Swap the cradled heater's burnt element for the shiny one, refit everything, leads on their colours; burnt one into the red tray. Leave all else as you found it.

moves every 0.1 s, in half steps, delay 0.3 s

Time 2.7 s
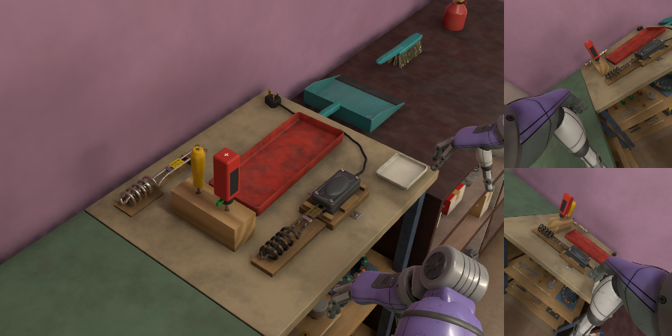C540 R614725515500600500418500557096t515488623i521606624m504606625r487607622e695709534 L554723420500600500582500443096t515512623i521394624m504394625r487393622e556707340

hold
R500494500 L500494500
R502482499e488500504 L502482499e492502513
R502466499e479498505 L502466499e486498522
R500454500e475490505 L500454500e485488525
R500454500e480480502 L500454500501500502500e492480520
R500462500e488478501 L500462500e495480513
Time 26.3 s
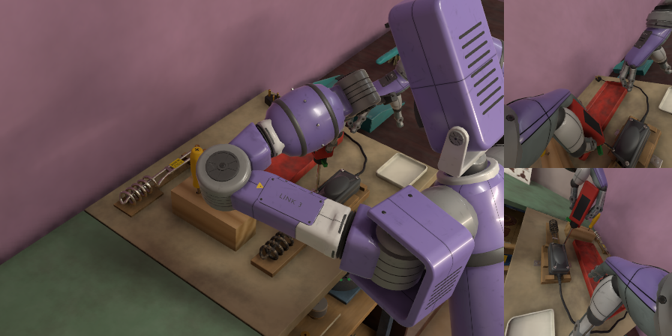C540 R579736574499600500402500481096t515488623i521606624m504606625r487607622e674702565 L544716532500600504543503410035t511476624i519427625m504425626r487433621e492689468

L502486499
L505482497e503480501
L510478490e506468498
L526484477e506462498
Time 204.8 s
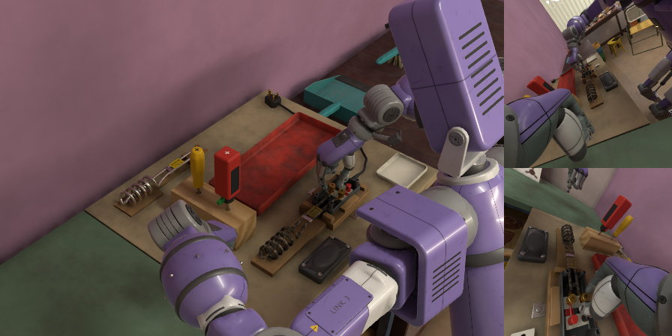C540 R552756542501600500402501481010t515529624i515565625m506544569r490541564e645704574 L490736457500600500451500413000t521456580i517454624m506456575r490460566e512693375

Rm500500502
Rm500500502
Rt499503500i500498500m500500502
R499502503500498500500t500506500i501495500
R499502503500496500500
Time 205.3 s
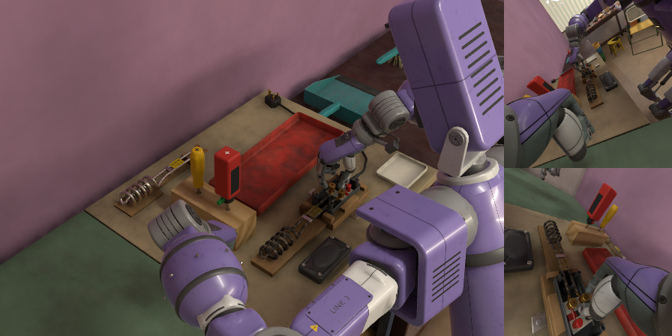C540 R552756542500600500400500497010t515529625i515564625m507543572r490540566e645703574 L490736457500600500451500413000t521456580i517454624m506456575r490460566e512693375

R500500500500492500500t500506500i500495500
R500500500500488500500t500502500i500499500
R500500500500478500500t500506498i501493498
R500502500500464500500t501512496i502488496m500500497r500500497
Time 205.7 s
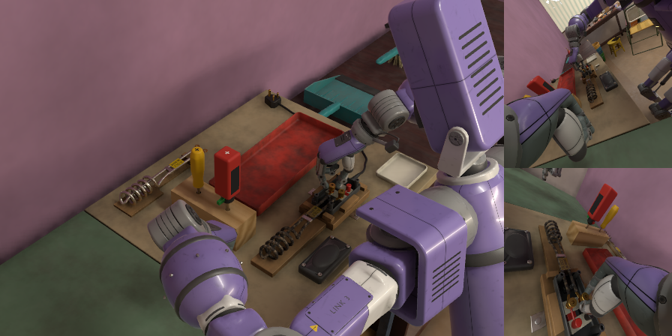C540 R552756542500600500400500495003t515534625i516561626m507543574r490540566e645703574 L490736457500600500451500413000t521456580i517454624m506456575r490460566e512693375

R500502500500444500500t501516494i503483494
R500500500500424500500t500513495i502486495m500500497r500500497
R499500498500410500500t500510497i502488496m500500497r500500497
R499500496500402500500t502509497i503486495m500500497
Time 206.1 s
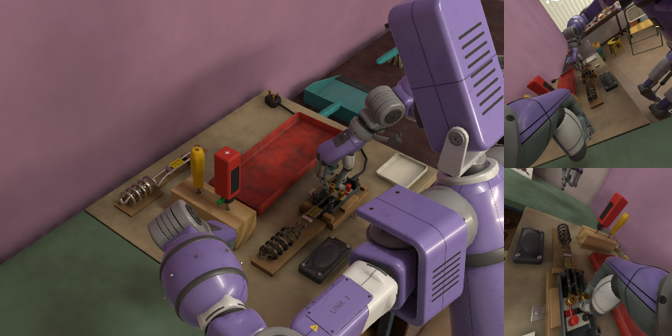C540 R552756543500600500403500474001t516535624i515560626m507543572r490540564e646703574 L490736457500600500451500413000t521456580i517454624m506456575r490460566e512693375

R501500494498392501500t502510496i503485494m500500497r500500497
R505502494499392498500t502511496i503484494m500500497r500501497e412510495
R510504493499390498500t502509497i502486495m500500497e406502490
R510504493501388497500m500500497r500501497e401500483
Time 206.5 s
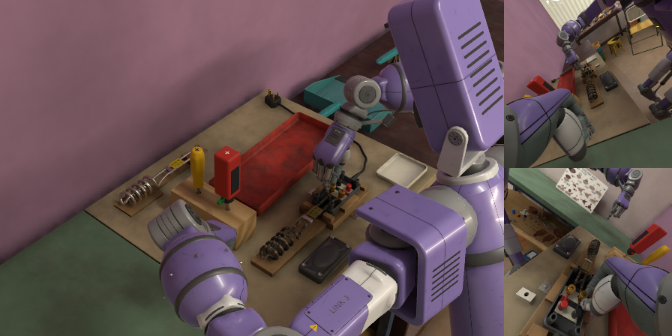C540 R551755543499600501441500419000t514539623i516559625m507543569r490540561e638705574 L490736457500600500451500413000t521456580i517454624m506456575r490460566e512693375

R508504497501412497500m500500497r500501498e423500483
R510504500501452497500
R509502503
R509500503t504511496i503485494m500501499r500501499
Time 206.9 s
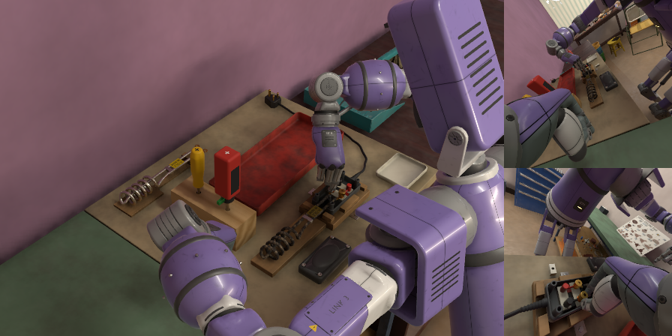C540 R551755542499600499516499401000t514538623i516559625m507544565r490542557e618707572 L490737457500600500451500413000t521456580i517454624m506456575r490460566e512693375

R508498504
R507496503
R506494505t506513496i502486495
hold
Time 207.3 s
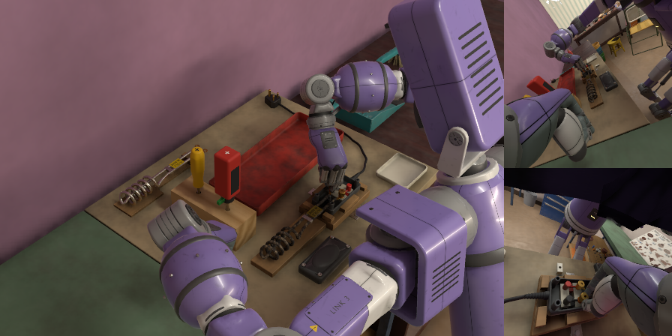C540 R551755542499600499528499404000t512537623i516559625m507544563r490543556e613707570 L490736457500600500451500413000t521456580i517454624m506456575r490460566e513693375

hold
hold
Rt507512496
hold
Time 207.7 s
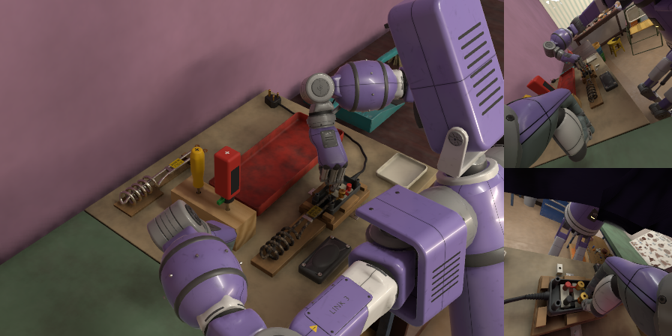C540 R551755542500600499528499404000t513537623i516559625m507545563r490543556e613706570 L490736457500600500451500413000t521456580i517454624m506456575r490460566e512693375

hold
R507504503
R507506503
R507506503
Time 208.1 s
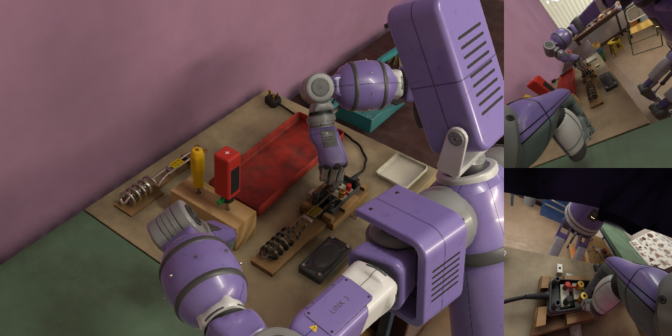C540 R551754542500600499528499404000t514537624i516559625m507545563r490543556e613706570 L490737457500600500451500413000t521456580i517454624m506456575r490460566e512693375

R507508503
hold
hold
R507504503
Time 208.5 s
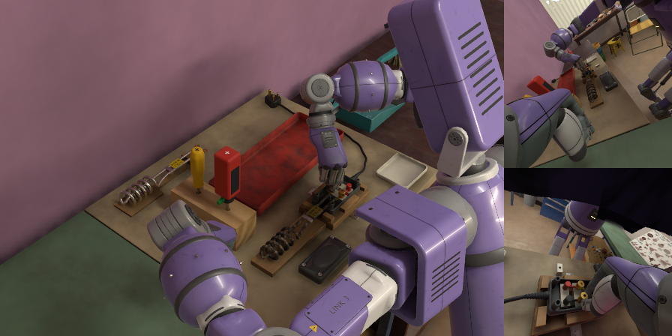C540 R551755542499600499528499404000t514537624i516559625m507545563r490543556e613706570 L490737457500600500451500413000t521456580i517454624m506456575r490460566e512693375

hold
R501500502500500500500
hold
hold
hold
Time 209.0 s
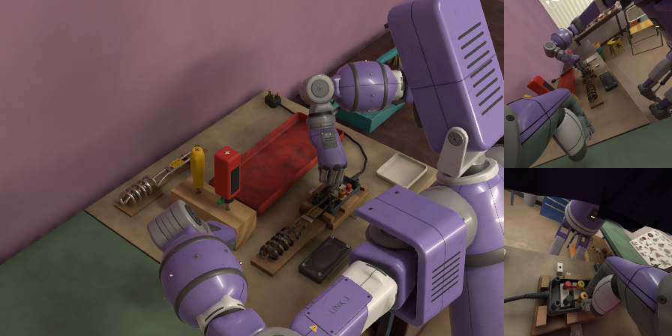C540 R551755542499600499528499404000t514537624i516559625m507545563r490543556e613707570 L490737457500600500451500413000t521456580i517454624m506456575r490460566e512693375

R500500500500500500500
hold
hold
hold
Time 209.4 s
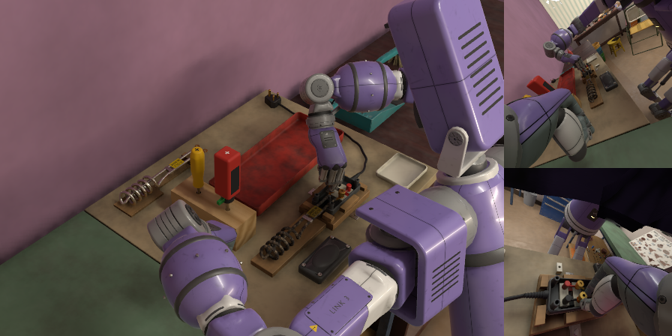C540 R551755542499600498528498404000t516537624i516558625m507545563r490543556e613707570 L490736457500600500451500413000t521456580i517454624m506456575r490460566e512693375

R500500500500500500500
hold
Rt500513495
hold
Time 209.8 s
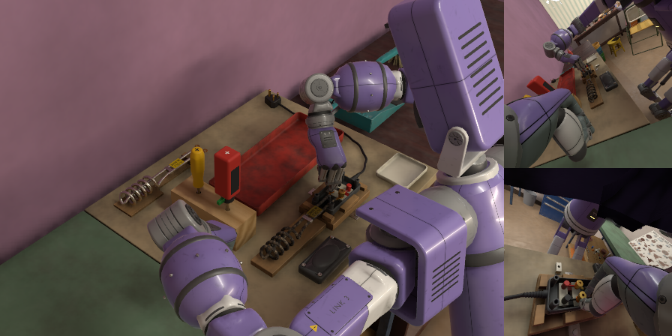C540 R550755541498600497528498404000t517537624i516558625m507544563r490543556e613707570 L490736457500600500451500413000t521456580i517454624m506456575r490460566e512693375

hold
Rt501507498i501493498
Rt501500500i500499500
Rt501499500i500501500
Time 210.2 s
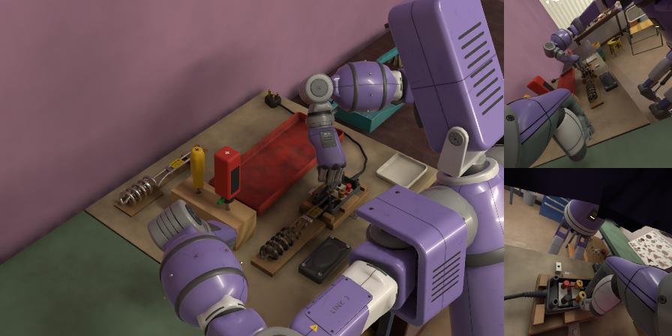C540 R550755541498600497528498404000t517537624i516557625m507544563r490543556e612707570 L490736457500600500451500413000t521456580i517454624m506456575r490460566e512693375

Rt501498500i500501500
Rt501498500i500502500
Rt501498500i500502500
Rt501497500i500503500
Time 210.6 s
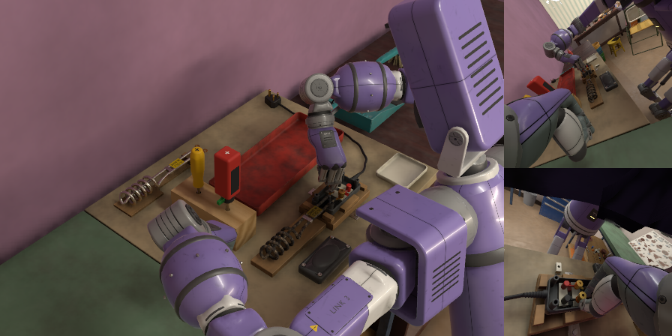C540 R550755541498600497528498404002t517535624i516559625m507544563r490543556e613707570 L490736457500600500451500413000t521456580i517454624m506456575r490460566e512693375

Rt500497500m500500502r500499502
Rt498497500i499502500r500499505
Ri499502500m499499507r500499505
Rm499499504r500499505
